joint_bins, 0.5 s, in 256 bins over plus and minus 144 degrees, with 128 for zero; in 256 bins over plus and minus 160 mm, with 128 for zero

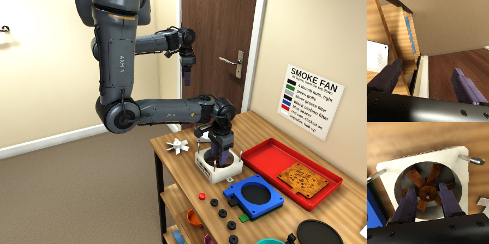R joints -14 3 -25 93 16 -79 -11, 310 -123 850, 0 0 -100, -34 94 0, 44. L joints -31 -8 14 129 5 -97 -21, 240 314 991, 0 0 -100, 0 100 0, 94. Torso joints 728. Base. Camera 89 -836 1482, 10 84 -54, 99 -12 0

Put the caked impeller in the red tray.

128 128 128 128 128 128 128 0 128 128 128 128 128 128 128 255 128 128 128 128
